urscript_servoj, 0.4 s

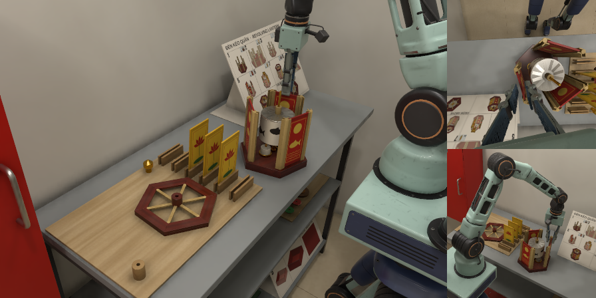R joints 11 25 -21 105 10 52 -51, 445 -222 1027, 0 -1 -100, -25 97 -1, 20. Torso joints 405. Base. Camera -48 745 1501, 50 -67 -55, -79 -61 4
servoj([0.1944, 0.4290, -0.3649, 1.8317, 0.1831, 0.9112, -0.8911])
rq_move(218)
set_torso([0.405])
set_base([0.000, 0.000, 0.0000])

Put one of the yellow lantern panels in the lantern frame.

servoj([0.1091, 0.2955, -0.3164, 1.8486, 0.1068, 1.0211, -0.9292])
rq_move(200)
